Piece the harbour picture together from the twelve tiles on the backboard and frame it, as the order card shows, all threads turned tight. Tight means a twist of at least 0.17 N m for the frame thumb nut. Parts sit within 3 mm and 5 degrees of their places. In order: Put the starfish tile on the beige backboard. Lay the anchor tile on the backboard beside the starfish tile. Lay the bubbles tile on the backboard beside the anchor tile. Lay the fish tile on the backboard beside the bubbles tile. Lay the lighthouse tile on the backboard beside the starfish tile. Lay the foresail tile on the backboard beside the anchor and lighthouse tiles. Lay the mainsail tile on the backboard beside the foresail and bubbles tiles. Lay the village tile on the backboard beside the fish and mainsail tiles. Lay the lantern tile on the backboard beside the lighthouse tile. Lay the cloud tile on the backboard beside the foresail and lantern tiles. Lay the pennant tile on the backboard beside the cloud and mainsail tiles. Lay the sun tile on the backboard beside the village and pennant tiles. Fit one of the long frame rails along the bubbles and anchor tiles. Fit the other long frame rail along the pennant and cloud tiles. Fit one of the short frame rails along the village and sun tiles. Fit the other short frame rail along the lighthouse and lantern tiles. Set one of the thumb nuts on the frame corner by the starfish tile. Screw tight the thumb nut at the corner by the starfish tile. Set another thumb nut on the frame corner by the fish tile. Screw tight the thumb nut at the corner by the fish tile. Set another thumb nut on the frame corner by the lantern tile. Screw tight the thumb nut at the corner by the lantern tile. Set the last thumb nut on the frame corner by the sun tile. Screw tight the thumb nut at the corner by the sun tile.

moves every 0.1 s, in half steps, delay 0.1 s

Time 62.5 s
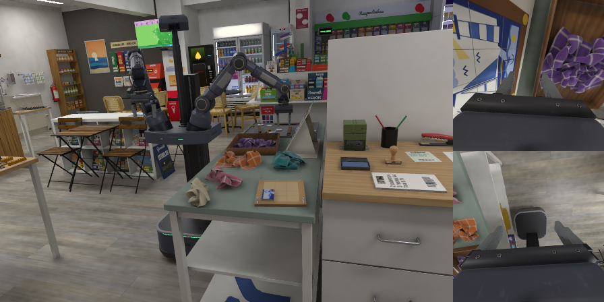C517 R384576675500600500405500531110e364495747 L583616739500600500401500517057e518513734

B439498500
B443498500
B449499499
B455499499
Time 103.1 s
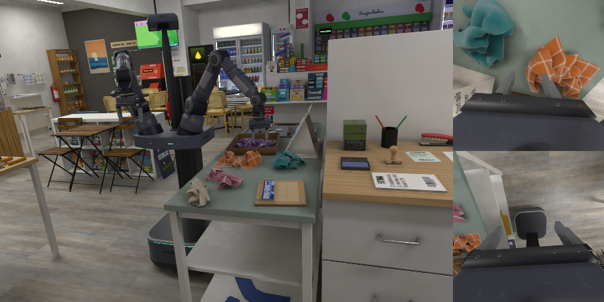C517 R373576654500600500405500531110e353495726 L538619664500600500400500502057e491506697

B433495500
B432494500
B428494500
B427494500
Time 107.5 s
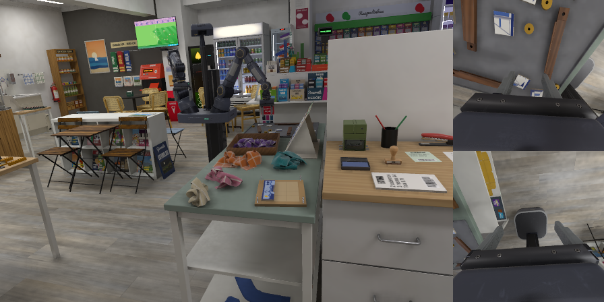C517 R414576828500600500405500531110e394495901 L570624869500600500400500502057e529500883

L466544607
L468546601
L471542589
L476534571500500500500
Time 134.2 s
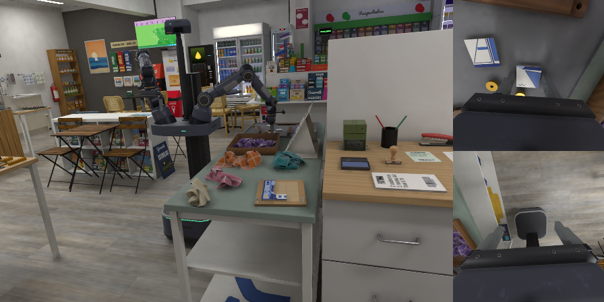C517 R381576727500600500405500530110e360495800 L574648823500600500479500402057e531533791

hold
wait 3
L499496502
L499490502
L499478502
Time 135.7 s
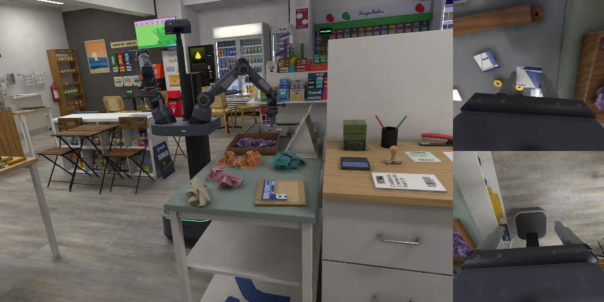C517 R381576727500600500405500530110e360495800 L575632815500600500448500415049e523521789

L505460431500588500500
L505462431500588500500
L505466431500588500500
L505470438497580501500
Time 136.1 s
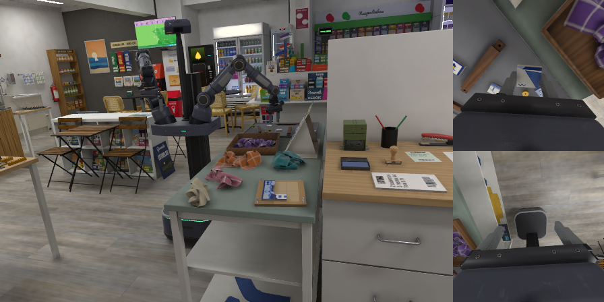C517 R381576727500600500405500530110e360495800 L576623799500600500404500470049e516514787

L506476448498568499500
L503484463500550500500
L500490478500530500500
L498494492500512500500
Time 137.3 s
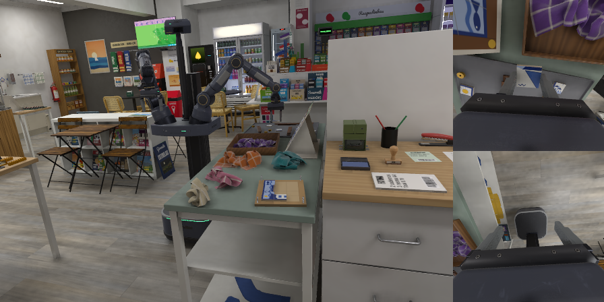C517 R381576726500600500405500530110e360495797 L577619786500600499402500518049e514513784

B526503500
B533504500
B538504500
B543505500
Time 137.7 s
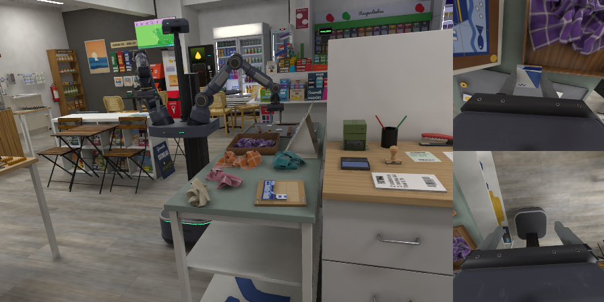C517 R378576712500600500405500530110e357495785 L574619773500600500402500518049e512513771

B549506500
B554506500
B558507499
B562507499
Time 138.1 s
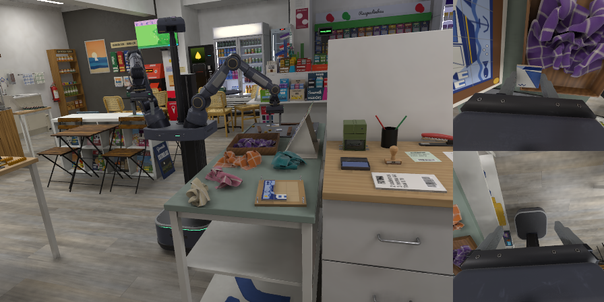C517 R374576690500600500405500530110e353495763 L570619751500600500402500518049e507513749

B566508500
B569508500
B571508500
B572508500
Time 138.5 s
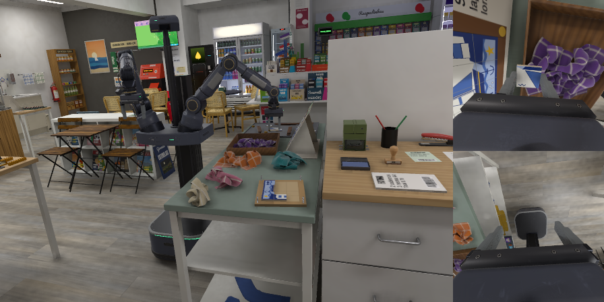C517 R368576661500600500405500530110e347495734 L564619721500600500402500518049e502513720

B574508500
B575509499
B575509499
B575509500
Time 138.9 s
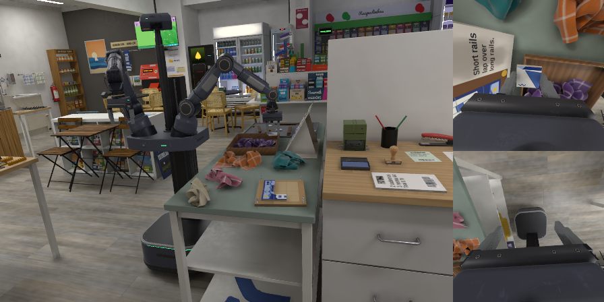C517 R362576635500600500405500531110e343495711 L559619695500600500402500518049e497513697

B572508500
B570508500
B568508500
B566508500
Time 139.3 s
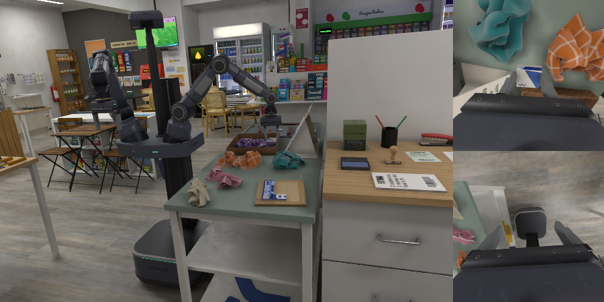C517 R357576604500600500405500531110e337495680 L553619664500600500402500518049e491513667

B563507499
B558506499
B554506500
B548506500
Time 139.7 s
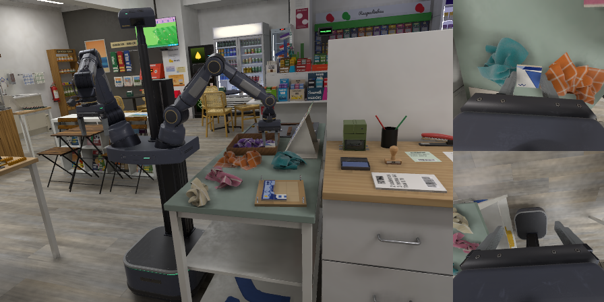C517 R351576576500600500405500531110e330495649 L547619636500600500402500519049e485513635

B542505500
B537504500
B532503500
B525503500
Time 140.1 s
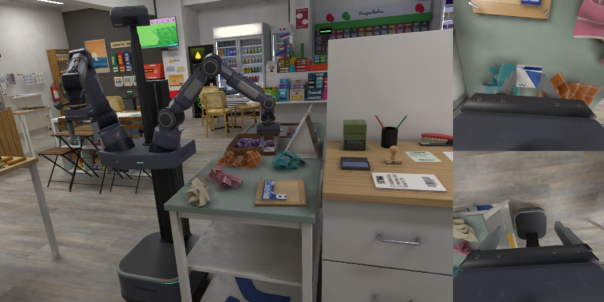C517 R348576562500600500405500531110e328495636 L544619621500600500402500519049e482513622

B519502500
B512502500
hold
hold
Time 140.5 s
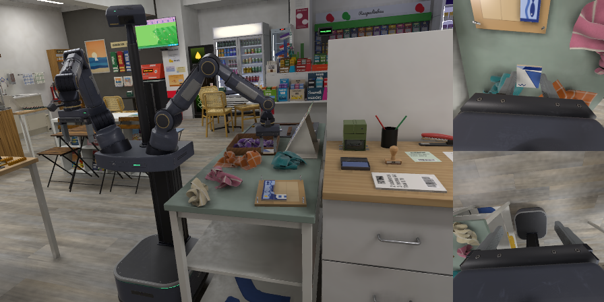C517 R347576554500600500405500531110e326495627 L543619614500600500402500519049e481513613

hold
hold
hold
hold
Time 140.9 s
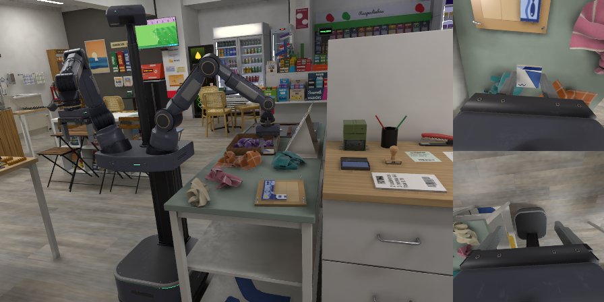C517 R347576555500600500405500531110e326495627 L543619615500600500402500519049e481513613

hold
L499498497500504500500
L500498490500510500500
L500500471500524500500
L504502452500538500500
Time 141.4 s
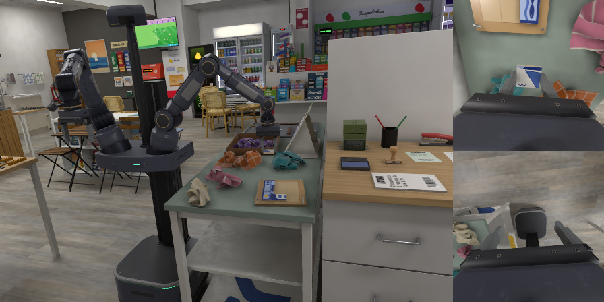C517 R347576555500600500405500531110e326495627 L543619613500600500402500522049e481513613

L505506428500556500500
L507512411498570499500
L508518402498578499500
L508522402500578500500
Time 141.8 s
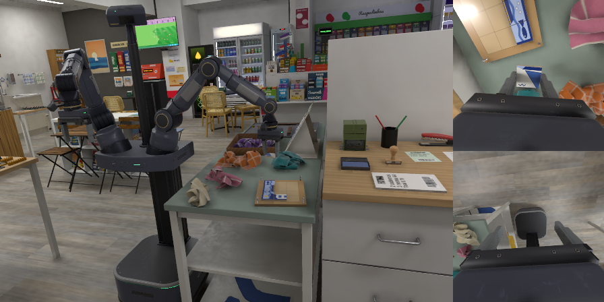C517 R347576555500600500405500531110e326495627 L544621599500600500418500557049e482515610

L508528399501580498500
L508536399499580497500
L508540402498576499500
L508544406498574499500
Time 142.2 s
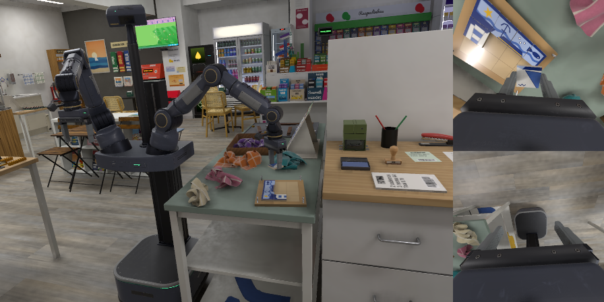C517 R347576555500600500405500531110e326495627 L547628574500600500470500595049e488527601

L506540420498564499500
L504534437498550499500
L503520463498530499500
L500508483500516500500
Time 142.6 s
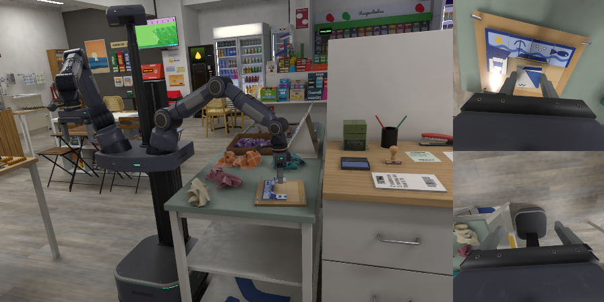C517 R347576555500600500405500531110e326495627 L548636559500600500510500600049e491536596

L499500494
hold
hold
hold
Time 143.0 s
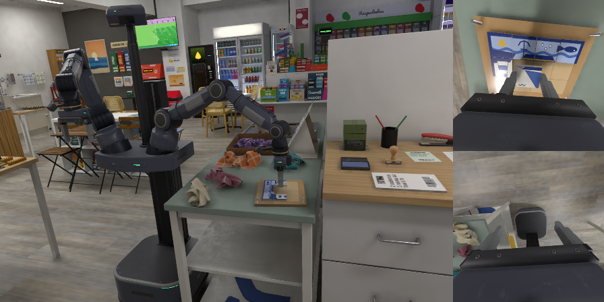C517 R347576555500600500405500531110e326495627 L548637557500600500517500599049e492539595

hold
hold
L499496504
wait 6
L499500502
L499504502
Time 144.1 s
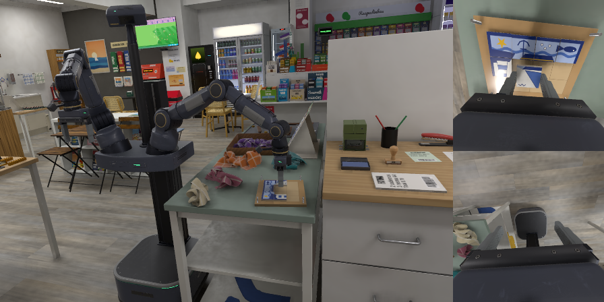C517 R347576555500600500405500531110e326495627 L548637557500600500516500599049e492539595

L499512502
L501520503
L499526504
L498526503
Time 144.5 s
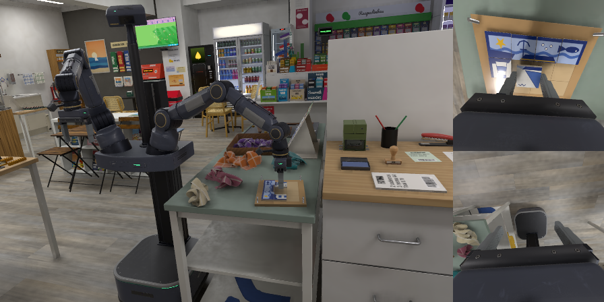C517 R347576555500600500405500531110e326495627 L548641557500600500516500599049e493542595

L496522502
L496516502
L496508502
L496500502
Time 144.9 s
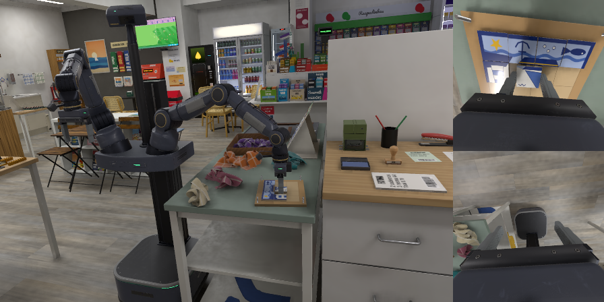C517 R347576555500600500405500531110e326495627 L548645557500600500516500599049e493544594

L496498502
hold
L499500502
hold
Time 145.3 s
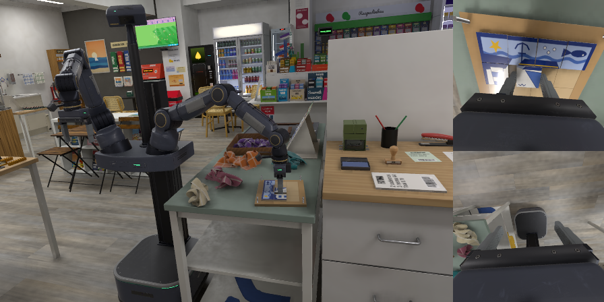C517 R347576555500600500405500531110e326495627 L548646557500600500517500599049e493544594

hold
hold
L499498502498500499510
L499498502498500499508
hold
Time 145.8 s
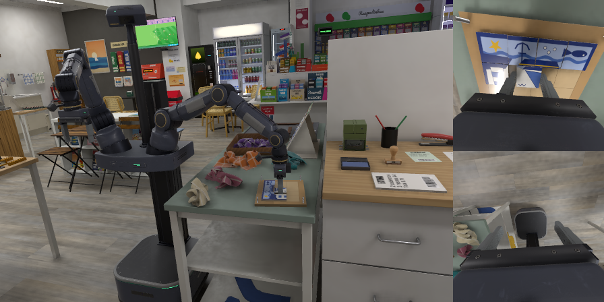C517 R347576555500600500405500531110e326495627 L548646557500600500516500599049e493543594

hold
hold
hold
L498496503499500502500
L498496503496500502500
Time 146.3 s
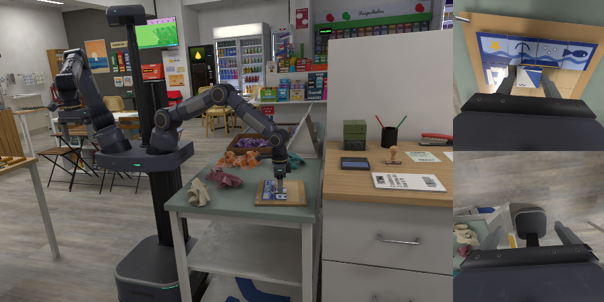C517 R347576555500600500405500531110e326495627 L548646557500600500516500599057e493543594

L499494502489500502500
L499490502482500502500
L499490504480500501500
L499492502483500503500
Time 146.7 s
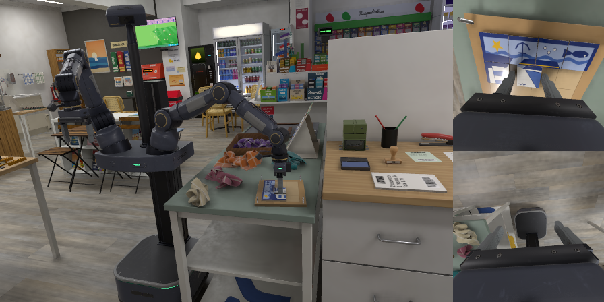C517 R347576555500600500405500531110e326495627 L548645557499600492516508598057e495542598

L498494499489500502500
L498496496
L496498492
L496498488
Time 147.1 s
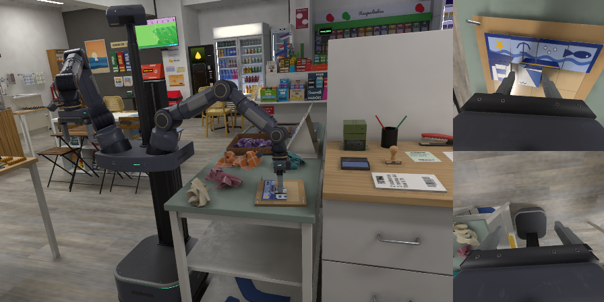C517 R347576555500600500405500531110e326495627 L548644557498599484516516597057e496540602

L496498485
L496498485
L497498491
L498498496
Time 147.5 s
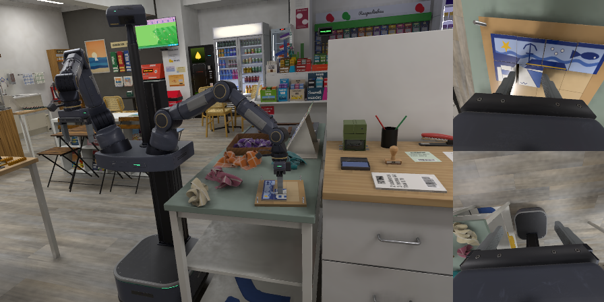C517 R347576555500600500405500531110e326495627 L547644553498599484516516597057e495542599

hold
hold
hold
L499494502502500501500
L499490502504500501500
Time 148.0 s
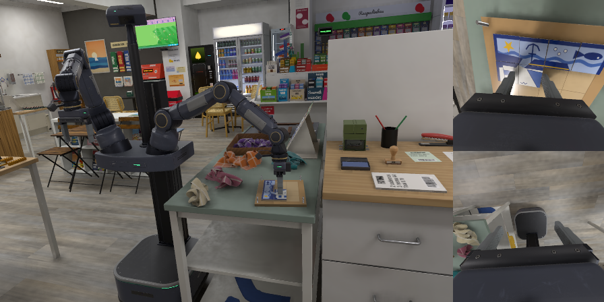C517 R347576555500600500405500531110e326495627 L547644553498599484516516597057e495542599

L499482504511500498500
L500474507515500496500
L498468511518496495500
L499468516517490497500
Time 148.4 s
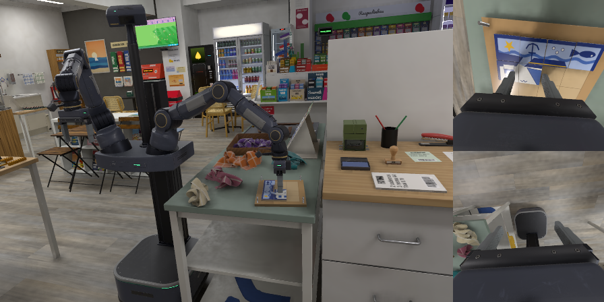C517 R347576555500600500405500531110e326495627 L547642553499600491516509598057e494541597

L495468528512474501500
L493466543506456502500
L488464557502440501500
L487460566500428500500
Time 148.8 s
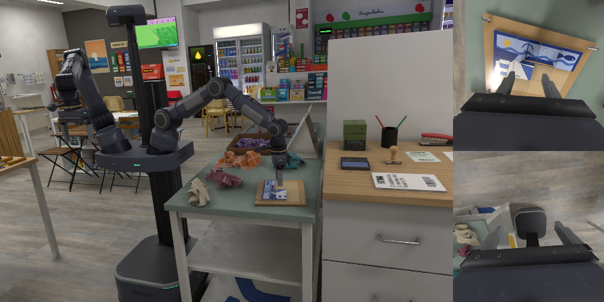C517 R347576555500600500405500531110e326495627 L546635558500600500498500600057e490535596

L486462570500422500500
L485462572500418500500
L484464574500416500500
L485468569500420500500
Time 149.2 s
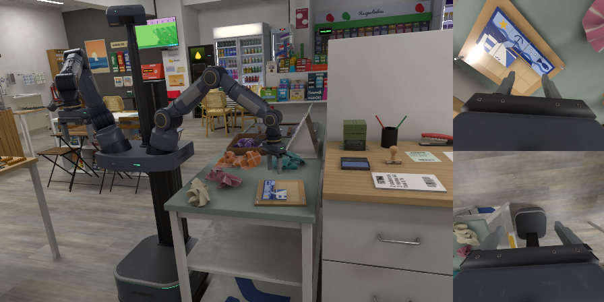C517 R347576555500600500405500531110e326495627 L543626574500600499439501579057e484521602

L485472569499420502500
L486474568499422502500
L487478562502432501500
L490486547502450501500
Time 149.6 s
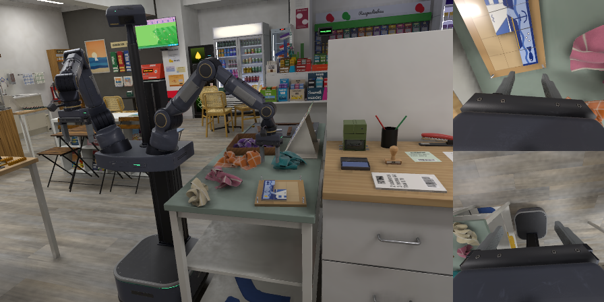C517 R347576555500600500405500531110e326495627 L541621587500600499408501538057e480515605

L493490532500466500500
L496494517500484500500
L498496506500494500500
hold
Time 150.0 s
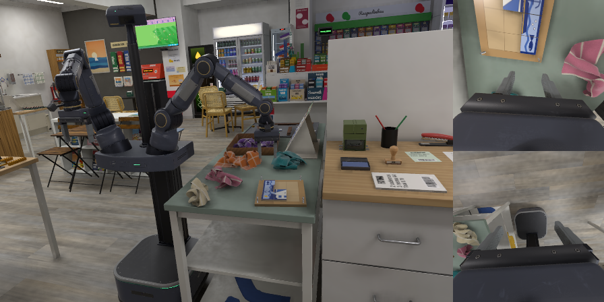C517 R347576555500600500405500531110e326495627 L539619594500600500401500512057e478513607

hold
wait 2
B499500500
B495499500
B488499500
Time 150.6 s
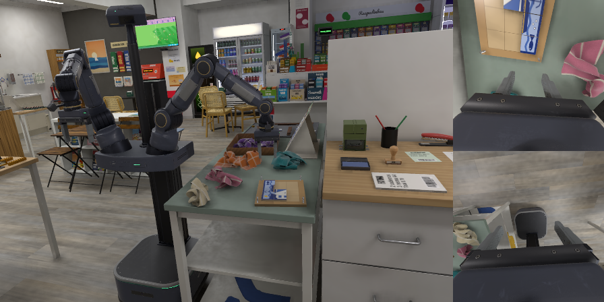C517 R347576555500600500405500531110e326495627 L539619594500600500401500512057e478513607

B482498500
B476498500
B470497500
B464496500
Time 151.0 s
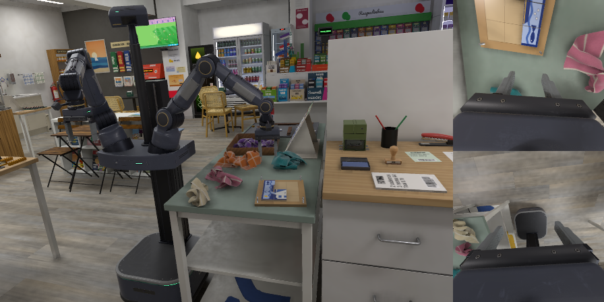C517 R348576562500600500405500531110e328495634 L541619601500600500401500512057e480513614

B459495500
B455495500
B450495499
B445495499
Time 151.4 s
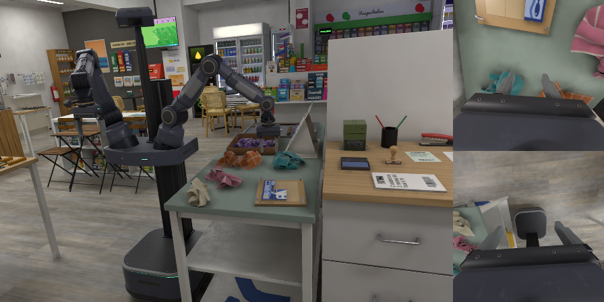C517 R351576578500600500405500531110e331495651 L544619617500600500401500512057e483513630

B440494500
B436493500
B433493500
B430493500
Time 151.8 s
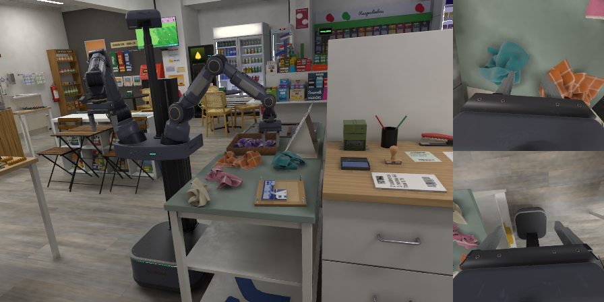C517 R357576602500600500405500531110e336495675 L549619641500600500401500512057e488513654

B430493500
B428492500
B426492500
L498498503 B424492500
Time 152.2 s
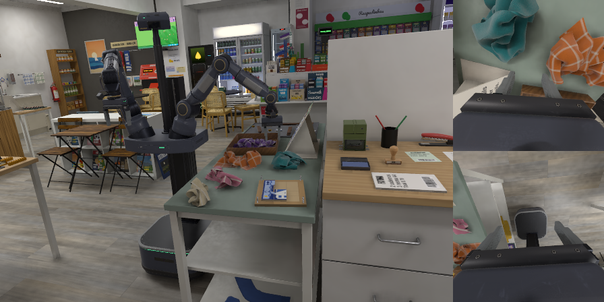C517 R364576636500600500405500531110e344495712 L556619674500600500401500512057e496513691

B424492499
B424492499
B426492500
B427493500
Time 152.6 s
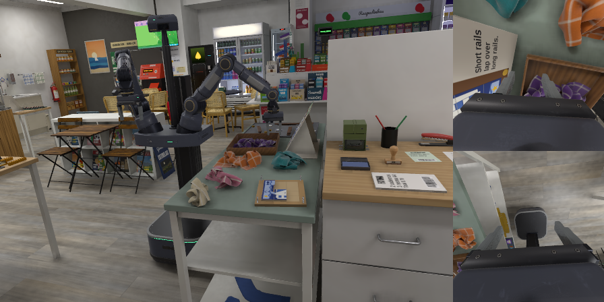C517 R370576668500600500405500531110e351495744 L563619706500600500401500512057e502513723

B430493500
B431493500
B435493500
B437493499
